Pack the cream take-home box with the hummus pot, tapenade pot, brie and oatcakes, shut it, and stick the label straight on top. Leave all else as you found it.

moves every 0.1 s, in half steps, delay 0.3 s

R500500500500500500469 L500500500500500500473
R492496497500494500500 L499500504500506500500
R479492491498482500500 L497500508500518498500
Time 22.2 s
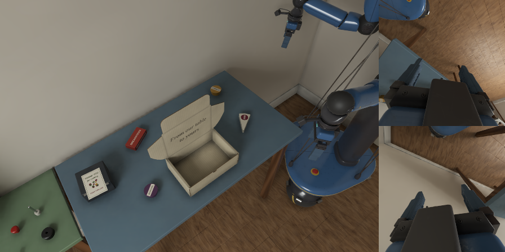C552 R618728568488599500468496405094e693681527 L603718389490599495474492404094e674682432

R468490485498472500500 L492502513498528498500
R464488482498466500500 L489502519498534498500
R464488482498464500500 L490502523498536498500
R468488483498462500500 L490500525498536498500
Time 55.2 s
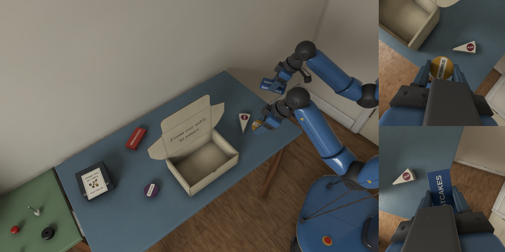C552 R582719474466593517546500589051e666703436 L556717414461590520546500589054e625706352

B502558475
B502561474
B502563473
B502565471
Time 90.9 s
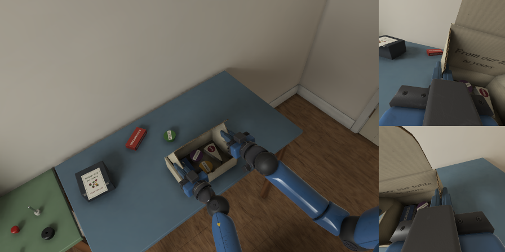C552 R522714409445527579583502556006e611711310 L475720378439509579579499561006e527711255

R502506500498500500500 L500500500500500500500
hold
L500498500
hold
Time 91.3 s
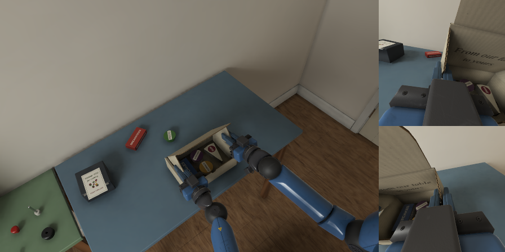C552 R523716408442523579581500559019e615711307 L476722377442504581581501558006e527711252

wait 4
L500496500
hold
R500498500
hold
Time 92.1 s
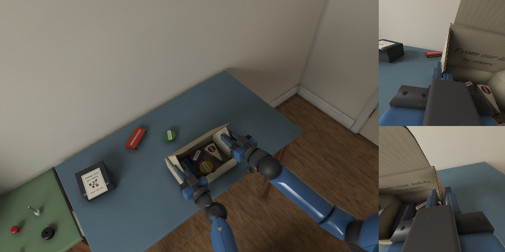C552 R523716408442523578581500559023e615711307 L476722377442504581581501558006e527711252

R503498496
R513494480
R524486459500502500506
R531468442498504498500
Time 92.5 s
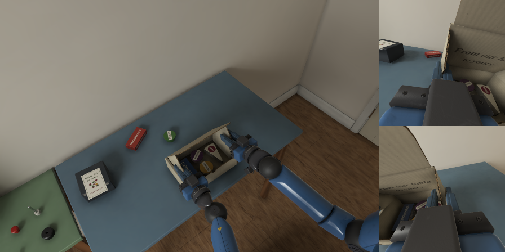C552 R523716408442523578581500559023e615711307 L475722377442504581581501558006e527711252

R530448436495504495500
R512428451489502492500
R491412468483502489500
R479404479482502487500
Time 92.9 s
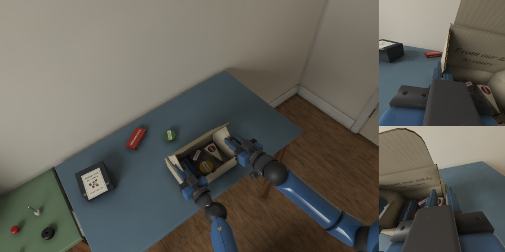C552 R528712400444524579581500558030e620712302 L475721377442504581581501558006e527711252

R477404480480500487500
R475406480478500486500
R469412479478500486500
R446436486474500484500
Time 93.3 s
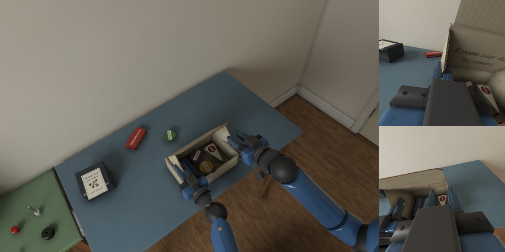C552 R528694391447536577582500557029e616711305 L476721377442504581581501558006e527711252

R424466492470500481500
R413496499471500479500
R415520501474500482500
R447540500485500490500
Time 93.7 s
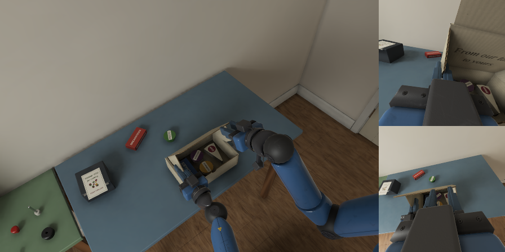C552 R520676387452554569582500557029e592705320 L476721377442504581581501558006e527711252

R484552496
R511554483502500502500
R520548473503500505500
R518550474505500505500
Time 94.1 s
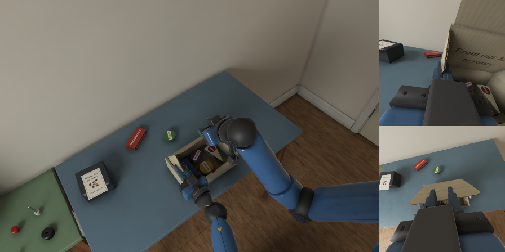C552 R503680386461571558582499557029e575696327 L475721377442504581581501558006e527711252

R513558480507500505500
R508562489511500506500
R502564498513498508500
R497570506515498508500
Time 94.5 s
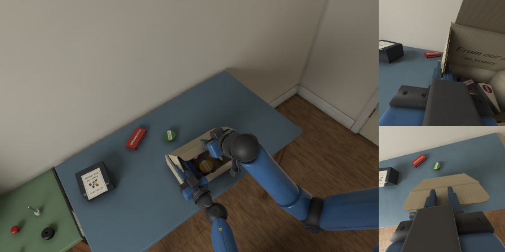C552 R506690382459568560583500556029e584702320 L476722377442503582582501558007e527711252

R492572515517500509500
R486570522519500509500
R483572530519500507500
R478564541517498507500
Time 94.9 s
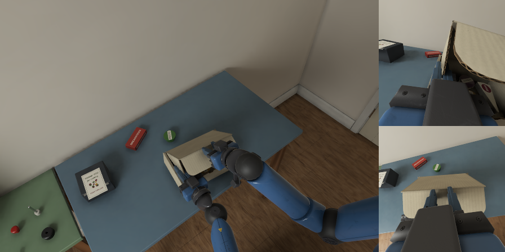C552 R506701382453558567583501556029e596708314 L476722377442503581582501558006e527711252

R472564552516500504500
R469526554514502504500
R476502541510500503500
R486494522
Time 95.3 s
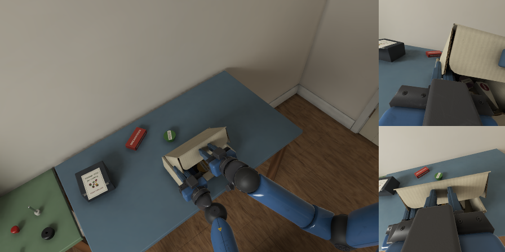C552 R502710387447540575582502557029e602709311 L475722377441504581581501559007e527711253

R499494504
R513498484495500495500
R523498467487502492500
R531490454482502487500
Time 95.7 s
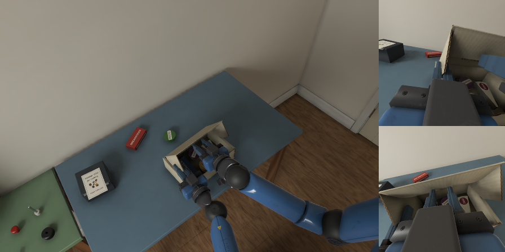C552 R496713396446532578582500557029e598708314 L475722378441504581581501559006e527711253

R534476449476500484500
R533454458472500482500
R526440476472500482520
R511440510472500482500
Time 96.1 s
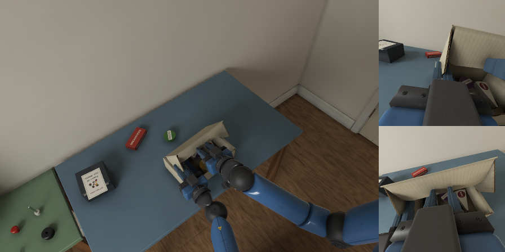C552 R501712390449542575583500556029e601709312 L475721378441504581581501559006e527711253

R496450542472500482500
R489456559472500482500
R489458561472500484500
R490466549480500487500
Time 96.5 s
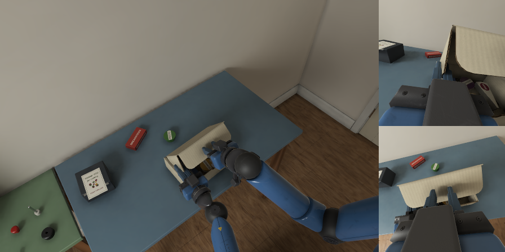C552 R506701385456562564582500557033e593706316 L476721377441504581581501559006e527711252

R495476534487500490500
R498486516493500495500
hold
hold
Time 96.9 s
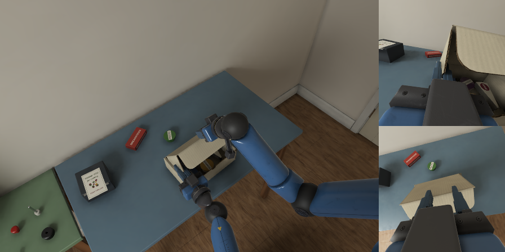C552 R503692398465578551582500557049e577695332 L475722378441504581581501559006e527711252

hold
hold
R495520509500496500500
R491540517500490500500 L500498500500502500514
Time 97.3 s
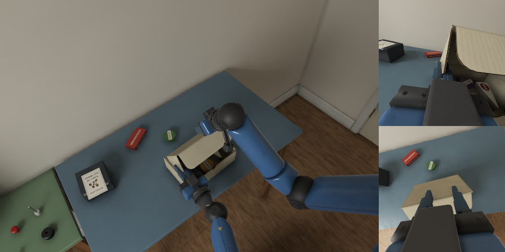C552 R503691400467581548582500557049e574692335 L475722377441504581581501559006e527711252

R494544513500490500500
R499536504500492500500
R502520498 L502498498
hold
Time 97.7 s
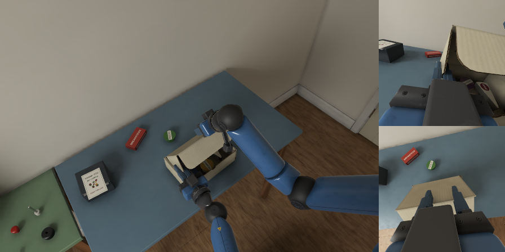C552 R502697402465581547580500561049e575693335 L475722377442504581581501558006e527711252

R500500500
L502500498
R500500500 L513498484502496500500
L528496466502494500500
L548490453500494500500
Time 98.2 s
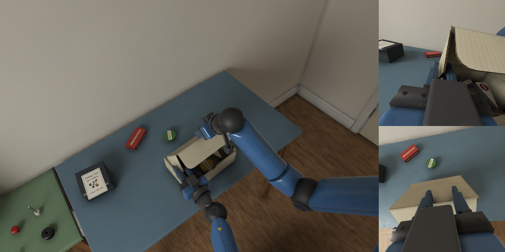C552 R502700402463581546578500562049e578695334 L476721377442504581582501558020e527711252

L565480447498494500500
L575468459498496498500
L579458476498498498500
L570444493496498497500
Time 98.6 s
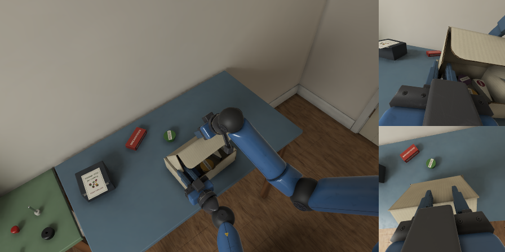C552 R502700402463581546578500562049e578695334 L482720371439503579580501561020e529712246

L558436507
L532438529
L505448543
L489472545
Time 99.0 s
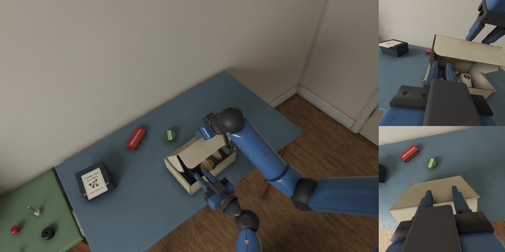C552 R502700402463581546578500562049e578695334 L498711365438506578578501563020e528711240

L484498536
R503506494 L487520520
R508510487 L493534509
R513516482 L500544502
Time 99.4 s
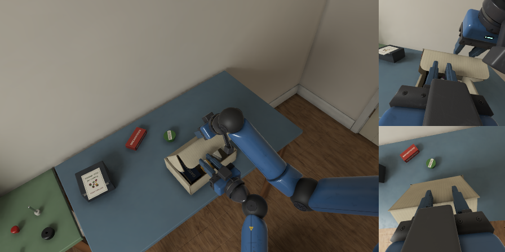C552 R502700402463581546578500562049e578695334 L501701373437507578578501563020e529711249

R515522480 L502548498
R517526480 L502548498
R517528480 L502548500
R515534478 L500550500
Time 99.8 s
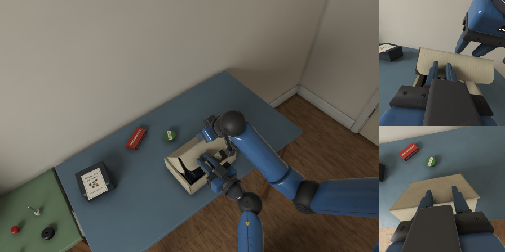C552 R503702400463581546578500562049e580697332 L499708376437506578578501563020e529711251

R514536478 L500548498
R515540480 L505540495
R515544484 L508528487
R510544487496500497500 L512512474
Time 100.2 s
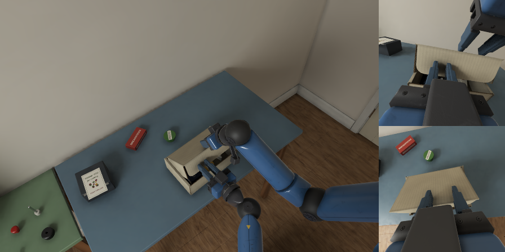C552 R507709396463581546578500562049e585701328 L499718376438506578578501563020e529711251

R508540489493500495500 L514500460
R507542491491500493500 L509496455
R505548493491500493500 L500496458
R503544496493500495500 L497496465
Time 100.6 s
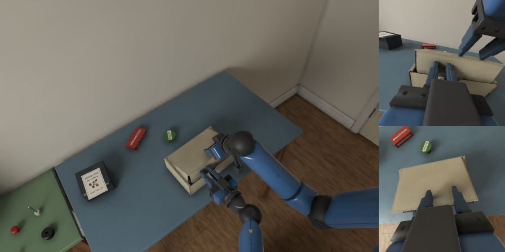C552 R510718392464581545578500562049e590704324 L501725372438507578578501563020e529711248

R502538498495500495500 L496498473
R502522500 L496498485
R500508500 L499498496
hold
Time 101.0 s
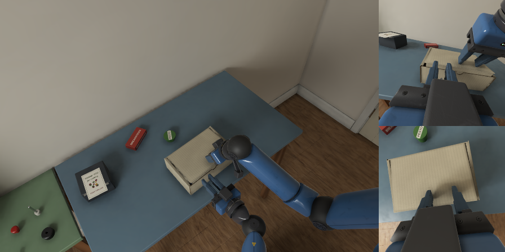C552 R511727391468586540578500562049e591704323 L502724363438507578578501563020e528711239

hold
hold
hold
R500478500500496500500 L488496500491502505524
R500458500498492500460 L476490500482502511500
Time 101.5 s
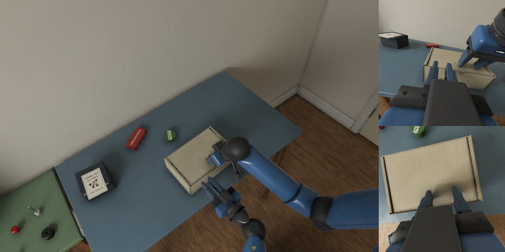C552 R511730391469586539578500562049e591704323 L502724361437507578578501563020e528711237

R495454507498482500460 L466486499475504516500
R491464517500472500460 L458484500471506518500
R488474523500466500500 L451484501471506520500
R486482524498466498461 L449484500470504522500
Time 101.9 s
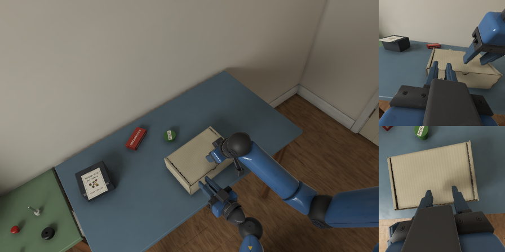C552 R511724391467587537575500566049e590704324 L498723361438510578578511561025e528711237

R486488524498466498500 L445486500470506522500
R486490522500466500500 L444486497472506522500
R486490522500466500500 L440488495472506522500
R488488523500466498500 L438492495470506522500
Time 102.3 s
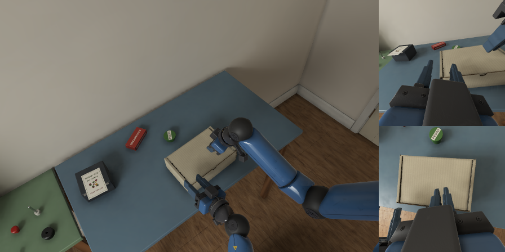C552 R508719395460587527556500583009e587701330 L488719361439519577578535552044e529711236

R488488523500466498500 L434494496470506522500
R488490523498466500500 L432496496472508522500
R486490522498468500500 L431498491472508524500
R488490523500468500500 L429500491472506524500
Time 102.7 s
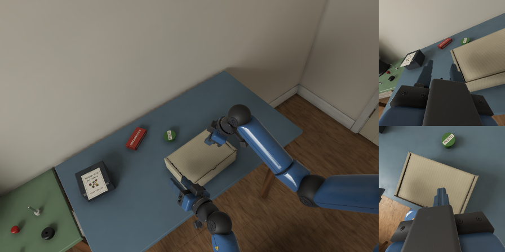C552 R505717400455588516533499595000e584697338 L474717360440526575573557539044e530711239

R491490519500472498500 L425502490472506522500
R494492513500480498500 L423504488472508524500
R497496506500490500500 L421506488474508524500
L417508487474506524500
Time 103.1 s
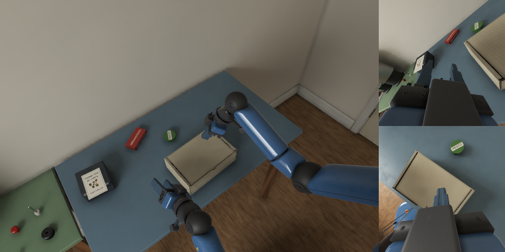C552 R502715405453588504508500600000e581691346 L458717358439532572563575521044e529712244

L413510487474506524500
L411512488474508524500
L409514488474508526500
L407518488474506526500
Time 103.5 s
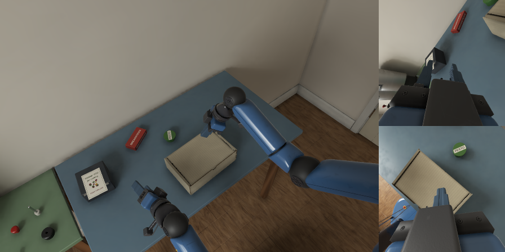C552 R502714407453588500501500600000e579688349 L440718355437535569549587501044e525711250

L406520490476506527500
L410522490478506525500
L428518493481504519500
L450512494486502514500
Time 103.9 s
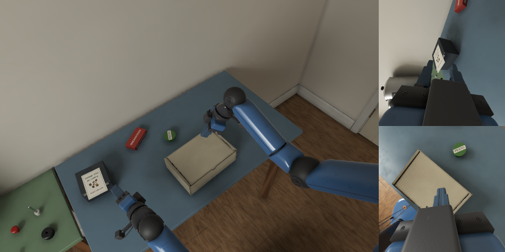C552 R502714407453588501502500600000e579688349 L420722352434536566532593481044e516710257

L476506496493500509500
L494502499
R500498500 L502498500500500500500
hold
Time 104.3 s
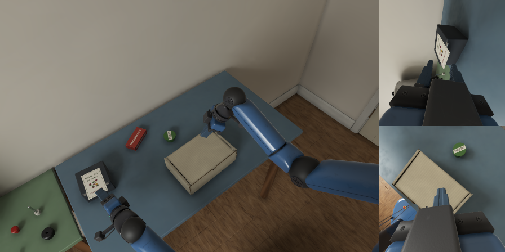C552 R502714407453588501502500600000e579688349 L405726351431536563519593468044e508707262

hold
R500500500
L500500500
L491504509
L476512523
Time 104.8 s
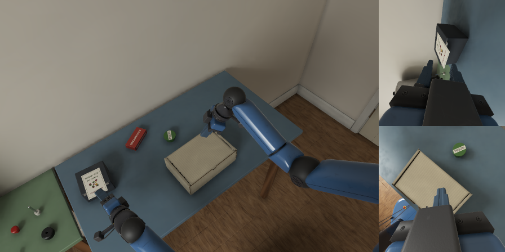C552 R502714407453588501502500600000e579688349 L405726351431536563518593468044e507707263

L467516531498500500460
L467518531498500500460
L478512523500500500460
L493504509
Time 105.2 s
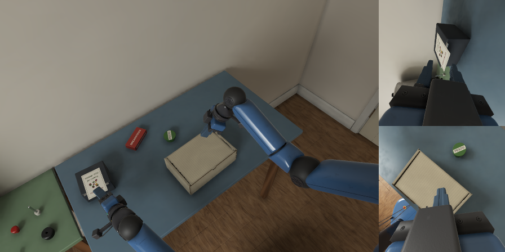C552 R502714407453588501502500600000e579688349 L402728354431536563518593468044e505706265

L500498500500500500468
hold
hold
hold
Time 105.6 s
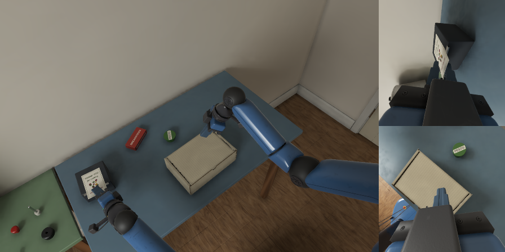C552 R502715407453588501502500600000e579688349 L398730358431536563518593467010e499703270

hold
hold
hold
R502498500500490500500 L500480498
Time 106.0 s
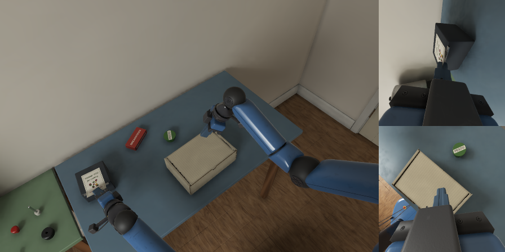C552 R502714407453588501502500600000e579688349 L398730358431536563518593467000e499703270

R502498502500482502500 L502456498
R503498505499476504500 L506430501
R505500505499472504500 L516418504
R505498505499470504500 L548440515
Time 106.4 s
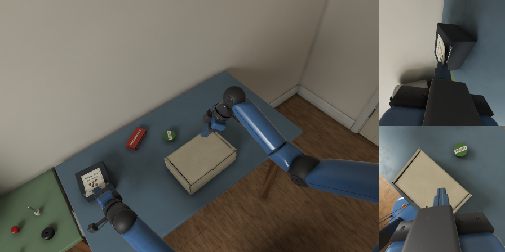C552 R502714407453588498497500600000e579687350 L398727358431536563518593467000e499703270

R505498505499470504500 L583472527500498500500
R507498505500470502500 L599488529502496500500
R505498505500472502500 L601490528502496500500
R504498503499476504500 L601492526500496500500
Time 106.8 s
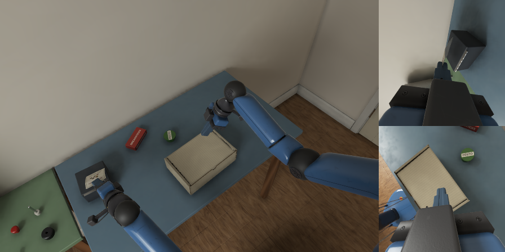C552 R503714408452587488476500597000e579684354 L405714360431536562519593467000e502704269

R504498503500482502500 L602492524500496500500
L602496524500496500500
R502500500500498500500 L602496524500494500500
L601498526502494500500
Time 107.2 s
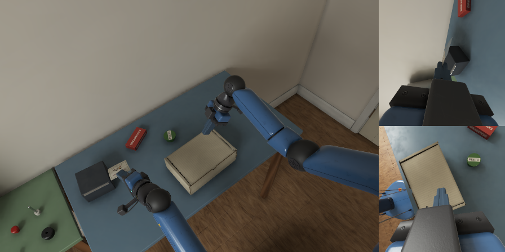C552 R504714409454586478457500590000e578679359 L428712367429536560520593468000e512707267

L599500527502496500500
L599502527500496500500
L601502526500496500500
L602502524500496500500
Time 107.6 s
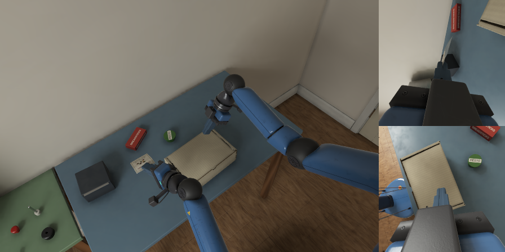C552 R504714409454586477455500589000e578678360 L450711372426535557521593469000e520709266

L602504524500496500500
L602506524500496500500
L600506523498496500500
L597508525498496500500
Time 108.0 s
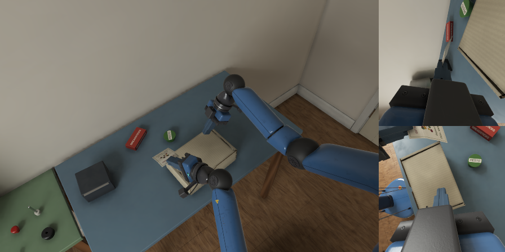C552 R504714409454586477455500589000e578678360 L472712379424535555522593470000e525708268

L593510526500496500500
L576510522500496498500
L552508518
L527504510500500500500
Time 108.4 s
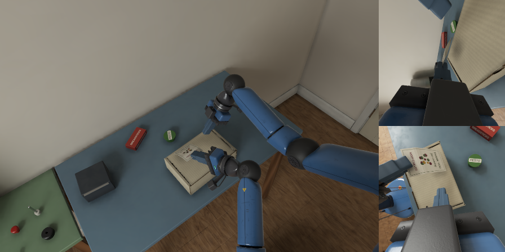C552 R504714409454586477455500589000e578678360 L494713384422535552522593470000e531706275

hold
hold
hold
hold
